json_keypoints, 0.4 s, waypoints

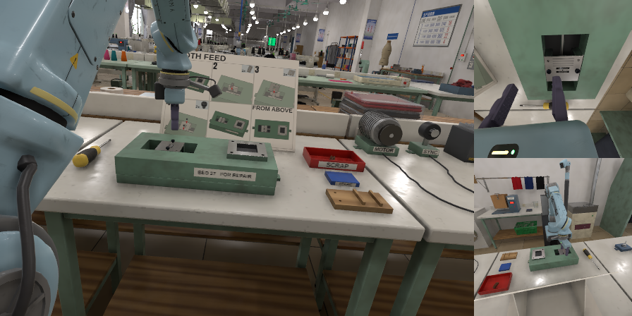R 609 -25 111, 0 -1 -100, -98 -20 0, 60. Base. Camera -56 -173 298, 93 -1 -36, 3 -100 8
{"arm": {"points": [608.8, -24.2, 230.8, 648.5, -16.9, 110.9, 570.0, -32.8, 110.7]}, "base": [0.0, 0.0, 0.000]}

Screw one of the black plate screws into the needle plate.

{"arm": {"points": [613.4, -25.5, 230.8, 640.6, 4.2, 110.8, 587.7, -56.1, 110.7]}, "base": [0.0, 0.3, 0.000]}
